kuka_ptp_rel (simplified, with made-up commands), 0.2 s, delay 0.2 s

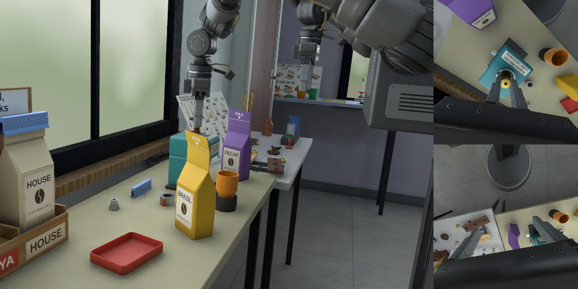R joints 120 15 -80 144 -75 31 -135, 299 -104 306, 0 0 -100, 0 100 0, 110. L joints 118 -2 -134 85 -47 32 -156, 566 56 194, 0 0 -100, -43 90 0, 20. Torso joints 700. Base. Camera 190 1073 364, 29 -93 -21, -95 -31 7

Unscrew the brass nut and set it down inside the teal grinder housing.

R: PTP_REL {A1 0.04, A2 0.01, A3 0.06, A4 0.13, A5 0.06, A6 0.02, A7 0.17}
L: PTP_REL {A1 -2.09, A2 1.32, A3 4.45, A4 -0.88, A5 -5.44, A6 -2.04, A7 21.52}
L: GRIP(0.0)
